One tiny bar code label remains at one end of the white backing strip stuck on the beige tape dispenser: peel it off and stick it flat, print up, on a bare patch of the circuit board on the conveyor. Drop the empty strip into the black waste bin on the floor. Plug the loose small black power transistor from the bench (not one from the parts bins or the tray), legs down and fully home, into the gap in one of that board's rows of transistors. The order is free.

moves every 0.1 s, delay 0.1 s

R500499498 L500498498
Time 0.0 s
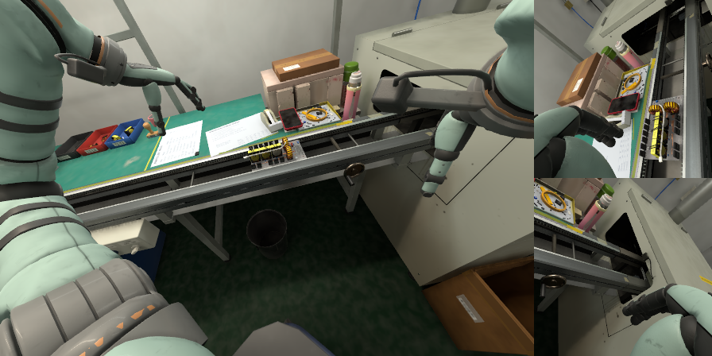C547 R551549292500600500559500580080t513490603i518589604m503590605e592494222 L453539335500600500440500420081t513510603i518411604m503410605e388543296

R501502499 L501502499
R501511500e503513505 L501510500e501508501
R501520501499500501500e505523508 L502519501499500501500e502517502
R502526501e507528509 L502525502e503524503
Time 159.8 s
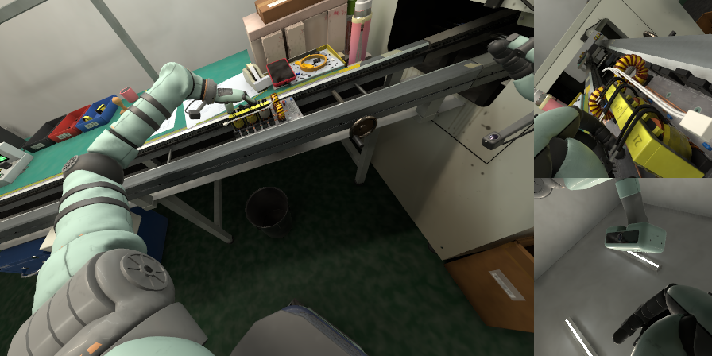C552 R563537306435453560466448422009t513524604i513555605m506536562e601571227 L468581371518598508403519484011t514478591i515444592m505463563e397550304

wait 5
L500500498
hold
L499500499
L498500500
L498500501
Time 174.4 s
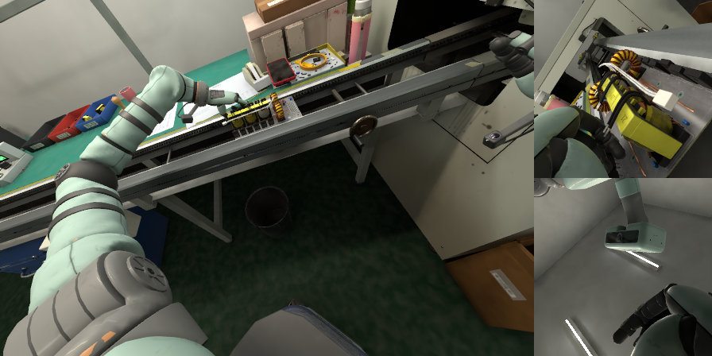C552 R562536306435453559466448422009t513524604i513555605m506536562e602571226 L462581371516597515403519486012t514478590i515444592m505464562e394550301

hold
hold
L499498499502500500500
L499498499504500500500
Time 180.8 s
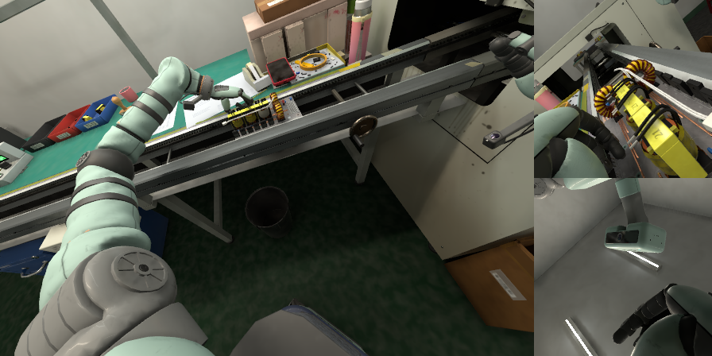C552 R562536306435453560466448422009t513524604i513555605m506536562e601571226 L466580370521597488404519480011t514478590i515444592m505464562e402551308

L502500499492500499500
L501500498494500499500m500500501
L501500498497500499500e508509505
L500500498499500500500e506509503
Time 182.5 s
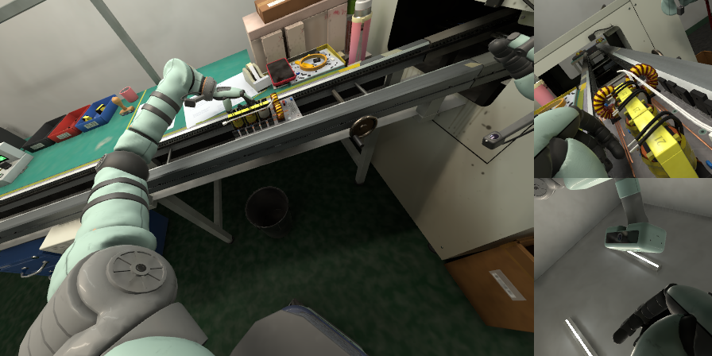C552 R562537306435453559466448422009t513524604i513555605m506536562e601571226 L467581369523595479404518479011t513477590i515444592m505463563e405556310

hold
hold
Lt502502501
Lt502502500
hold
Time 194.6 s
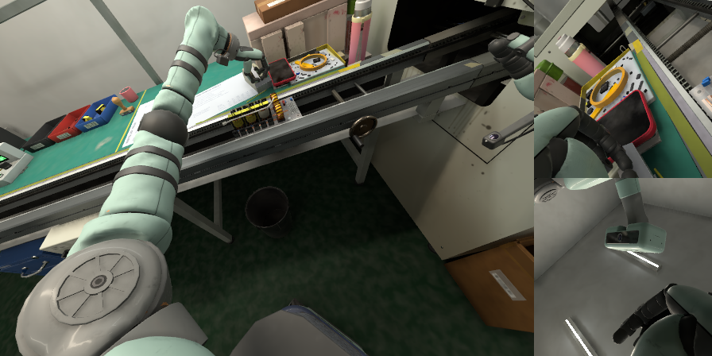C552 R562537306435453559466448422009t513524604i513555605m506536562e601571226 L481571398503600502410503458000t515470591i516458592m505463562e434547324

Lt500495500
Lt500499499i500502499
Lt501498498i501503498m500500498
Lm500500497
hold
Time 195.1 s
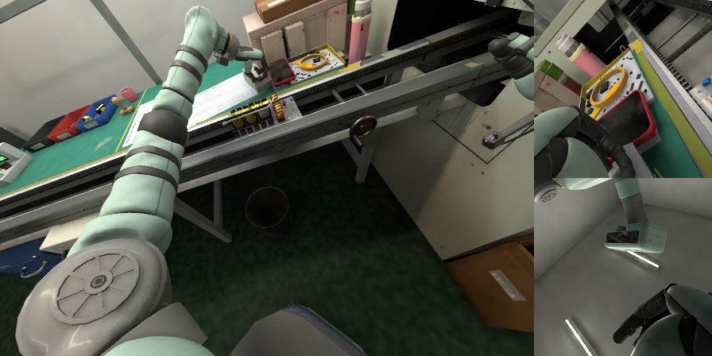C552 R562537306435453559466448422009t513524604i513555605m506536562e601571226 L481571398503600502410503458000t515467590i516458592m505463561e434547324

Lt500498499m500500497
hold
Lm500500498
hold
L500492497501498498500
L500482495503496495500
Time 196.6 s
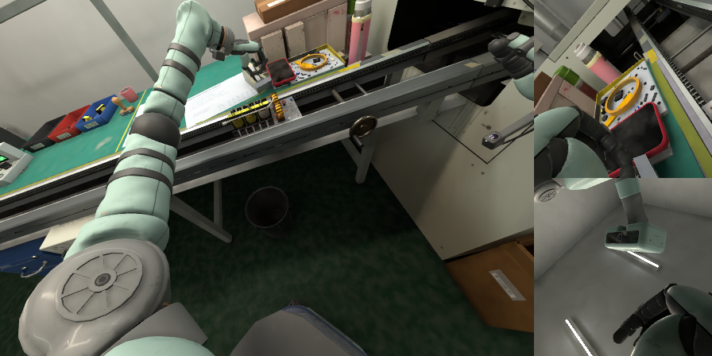C552 R562536306435453559466448422009t513524604i513555605m506536562e601571226 L482565398509599505412510453000t515468592i516456595m505463558e430547323

Lt497536507i498463502m500500505
Lt500523501i500479497
Lt500513498
Lt500505499
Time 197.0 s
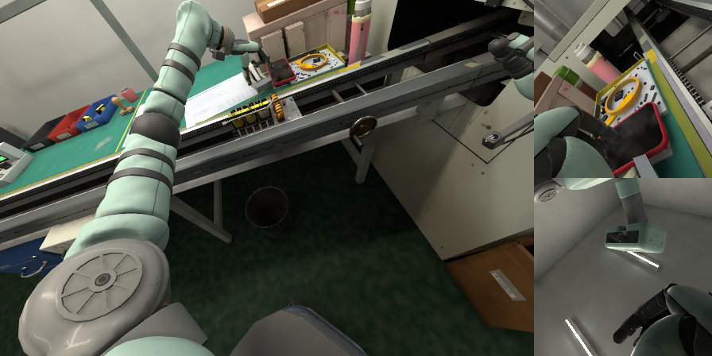C552 R562537306435453559466448422009t513524604i513555605m506536562e601571226 L482565397509599505412510453056t513507604i513412604m505463562e430547323

Lt500503499
hold
Lt500499501i500502501
L501501498500500501500t500493501i500511502
L501505498499500503500t500489501
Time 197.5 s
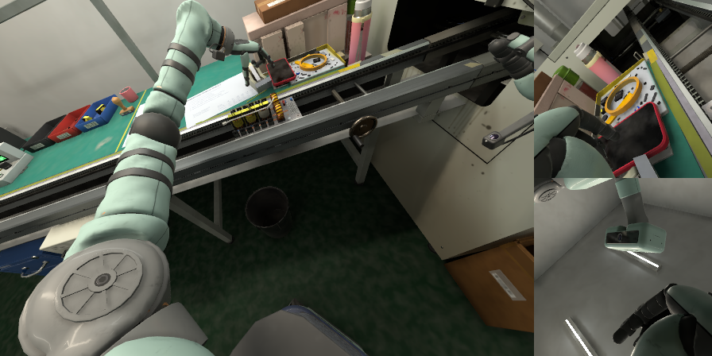C552 R562537306435453559466448422009t513524604i513555605m506536562e601571226 L482566398509600505412510453060t513510603i513412604m505463563e430547323

L501505499
Lt500500501i500502500
L501499498t500498501i500506501m500500498
Lt500501499i500501500m500500499
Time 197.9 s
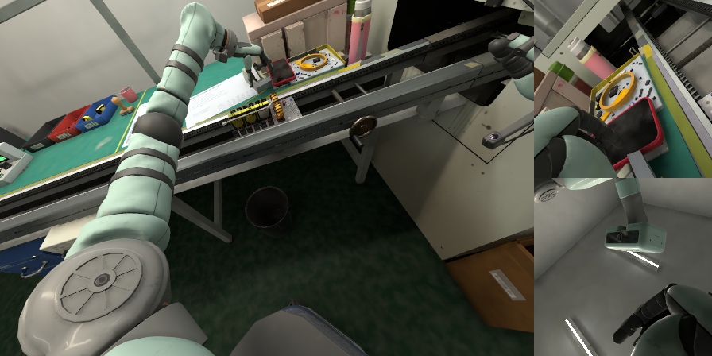C552 R562537306435453559466448422009t513524604i513555605m506536562e601571226 L482568398506600504412507453046t513502606i513422606m505463563e431547323

Lt500499499
Lm500500501
Lt500500499
Li500502500
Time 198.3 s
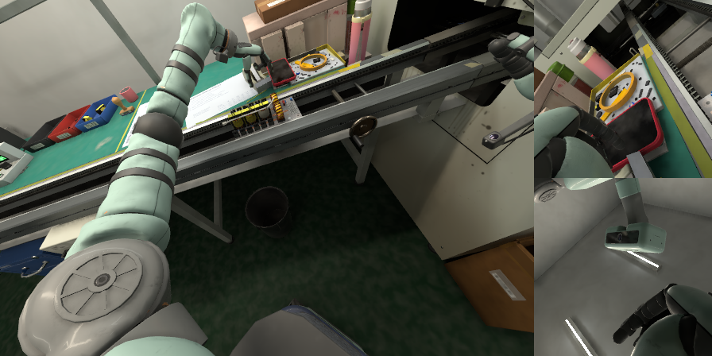C552 R562537306435453559466448422009t513524604i513555605m506536562e601571226 L482568398506600504412507453045t513501605i513423606m505463562e431548323

Lt500501500i500499500
L500499498t500498500i500501500
L500502498i500499500
L501504498t500498500
L501504498
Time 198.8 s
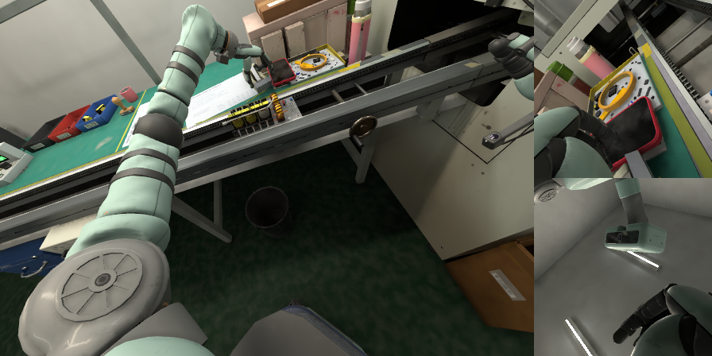C552 R562537306435453559466448422009t513524604i513555605m506536562e601571226 L482569398506600504412507453043t513499605i513423606m505463562e431548323

L500502498
L500499498500499500500
hold
hold
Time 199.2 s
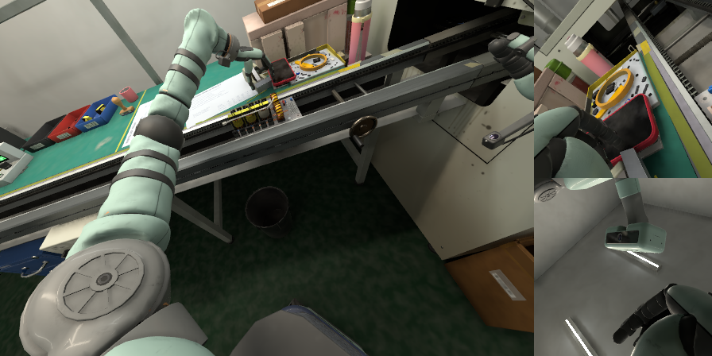C552 R562537306435453559466448422009t513524604i513555605m506536562e601571226 L482570398506600504412507453042t513498605i513424606m505463562e431549323

Lt500498500i500502500
Lt500496500i500504500
hold
Lt500496500i500504500
Lt499500500i500501500
Lt500496500i500505500m500500498
Lt500495500i500505500m500500497
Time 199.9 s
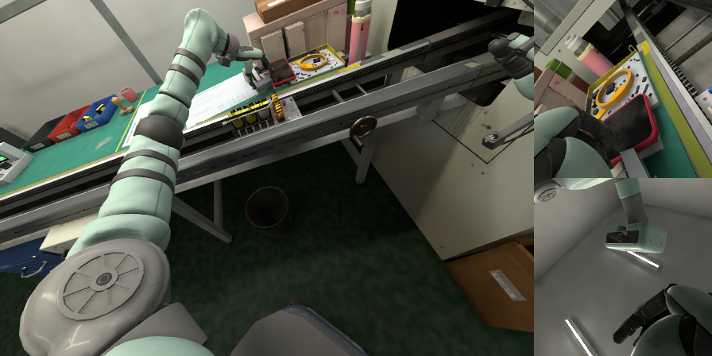C552 R562537306435453559466448422009t513524604i513555605m506536562e601571226 L482570398506600504412507453037t513495605i513428606m505463562e431549323

hold
Lt500495500i500504500m500500497
Lt500502500i500496500m500500503
Li500496500m500500503
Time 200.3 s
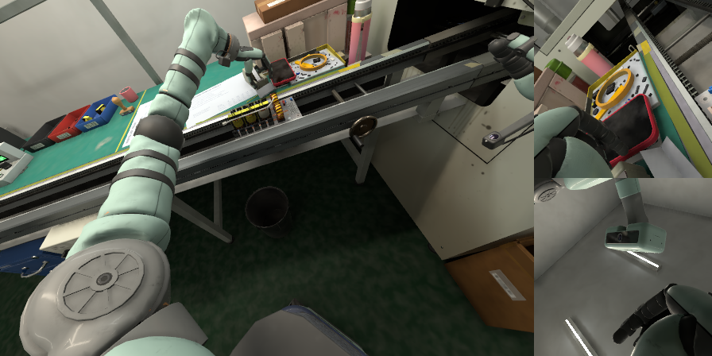C552 R562537306435453559466448422009t513524604i513555605m506536562e601571226 L482570398506600504412507453029t513490605i513433606m505463559e431549323

hold
hold
hold
L500487495500495500500t500497500i500502500
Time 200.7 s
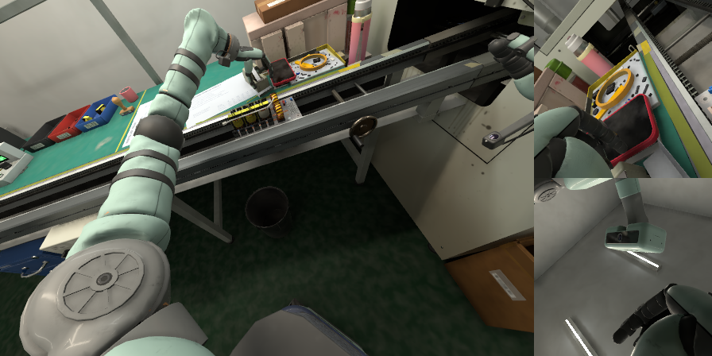C552 R562537306435453559466448422009t513524604i513555605m506536562e601571226 L482570398506600504412507453034t513493605i513429606m505463562e431549323

L501478492501490500500t500491500i500508500
L500483491501486500500t500488500i500511500
L499493492501483499500t500489500i500512500
L499498493501481499500t500490500i500506500
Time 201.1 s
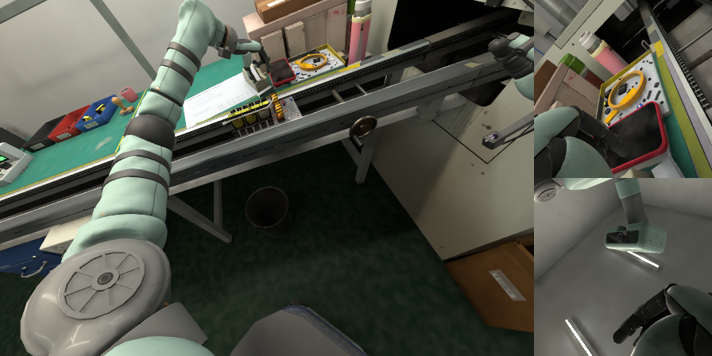C552 R562536306435453559466448422009t513524604i513555605m506536562e601571226 L482565396505600505419507441024t513486605i513435606m505463562e426547321

L500498494501481499500t500497500i500506500
L500497494501481499500t500496500
L500497493501482499500t500496499i500507499
L500497493501482499500t501485496i502515495m500500498
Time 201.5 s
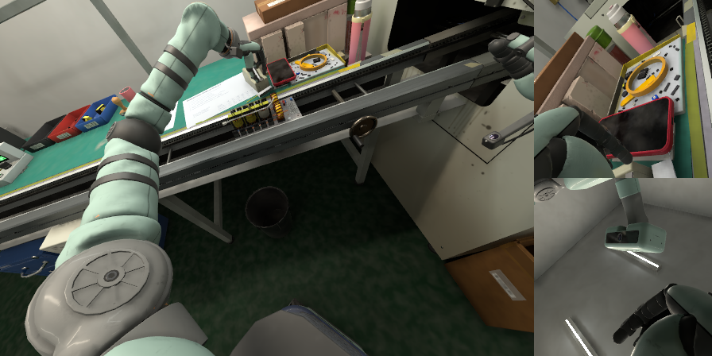C552 R562537306435453559466448422009t513524604i513555605m506536562e601571226 L482564393505600509443510419011t513478605i513444606m505463562e418544318

L499498493500481499500t500499500i500500499m499500500
L500498493500481499500i500496501m500500501
L500497494501481500500i499492502
L500497494501481500500
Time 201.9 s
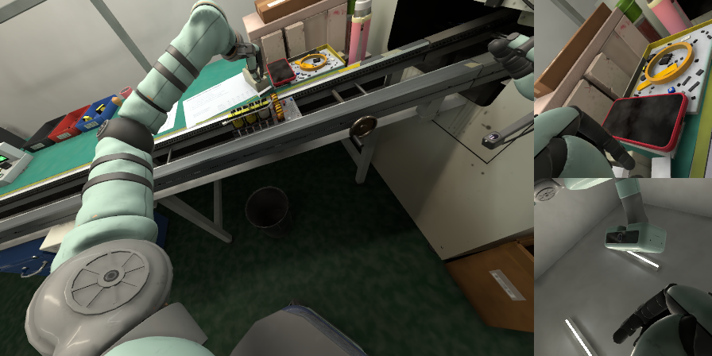C552 R562537306435453559466448422009t513524604i513555605m506536562e601571226 L482564391503599511468511406006t513474604i513447605m505463562e418543318

L500499494501482499500
L500500495501482500500
L500501496501481500500
L501501497501481500500
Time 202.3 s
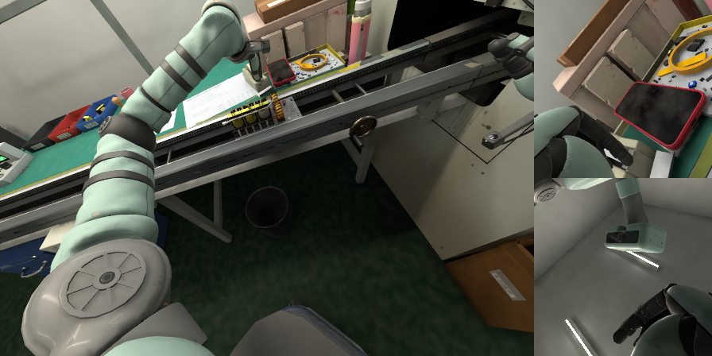C552 R562537306435453559466448422009t513524604i513555605m506536562e601571227 L482565390500599513496513401009t513476605i513445605m505463563e421543320

L501502497501481500500
L501502496501481500500
L500501496501481501500
L501502496501481501500
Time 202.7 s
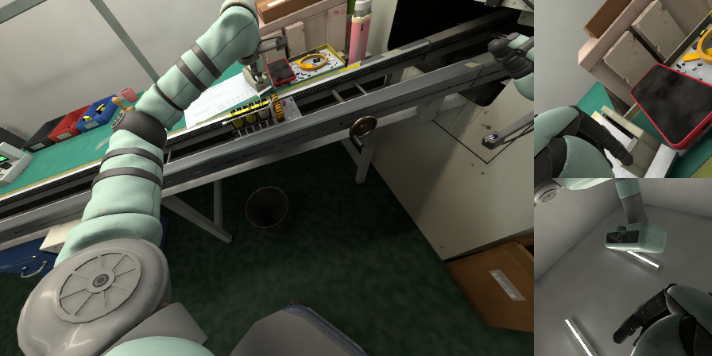C552 R562537306435453559466448422009t513524604i513555605m506536562e601571226 L482567389496599513525514404009t513476605i513445605m505463563e427544322

L501501496501483500500
L500499497501490500500
L500499498
hold
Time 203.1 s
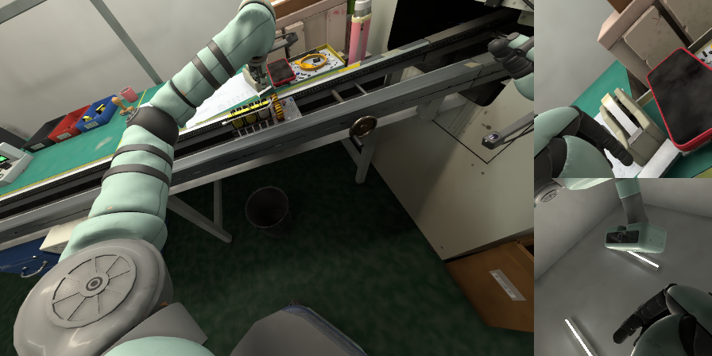C552 R562537306435453559466448422009t513524604i513555605m506536562e601571226 L482568388493599513543515411009t513476605i513445605m505463563e431544323

hold
hold
L503505499503498501500t500498499i500499500
L505512500505496502500t501491498i501506499m500500499
L504512500503497502500t500499500i500501500e509505502
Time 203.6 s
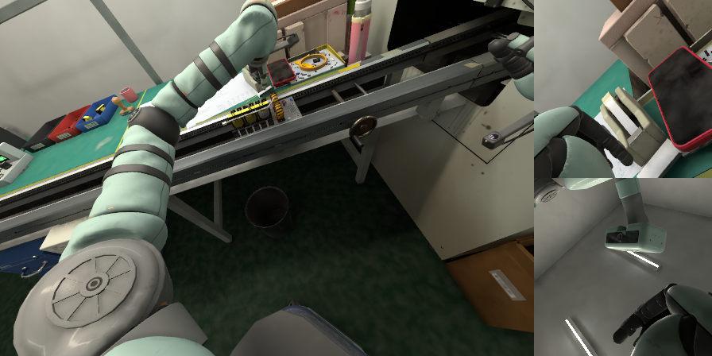C552 R562537306435453559466448422009t513524604i513555605m506536562e601571227 L483570388492598516545518413008t513475604i513445605m505463563e433546323

L502508499t500495499i500505499
L500505499t501485495i502514495m500500498
L500505498t500499500i500501500m500500501
Lt499506502i499495502m500500501
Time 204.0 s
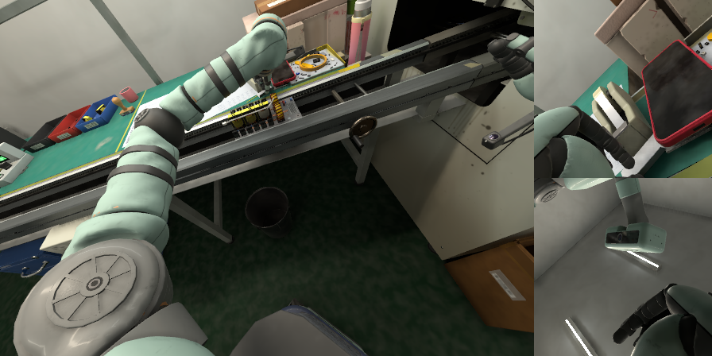C552 R562537306435453559466448422009t513524604i513555605m506536562e601571227 L483574389490598517546520414000t514464602i514455602m506463561e433546324

hold
L500498499
hold
hold
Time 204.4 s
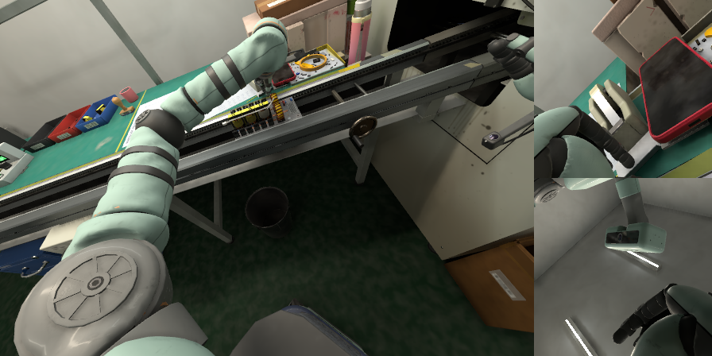C552 R562537306435453560466448422009t513524604i513555605m506536562e601571226 L483575389490598517546520414005t512473605i513447605m506463562e433547323

Lt500495500i500503500
Lt500493500i500505500
Li501505500
Lt501494500i501506500
Lt501495500i501506500
